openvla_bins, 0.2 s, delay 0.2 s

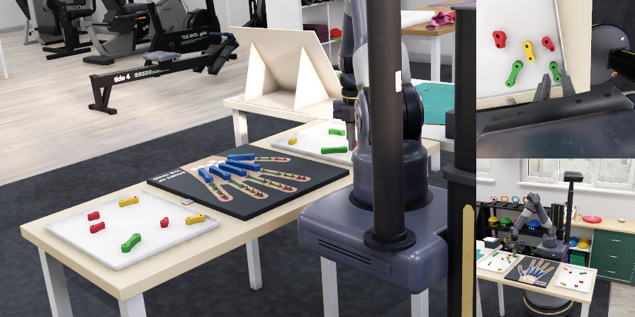R 302 -30 1671, 9 94 32, 72 16 -68, 23. Base. Camera 1375, -10 -94 -32

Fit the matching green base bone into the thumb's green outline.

128 133 129 128 128 128 53 128 128 128
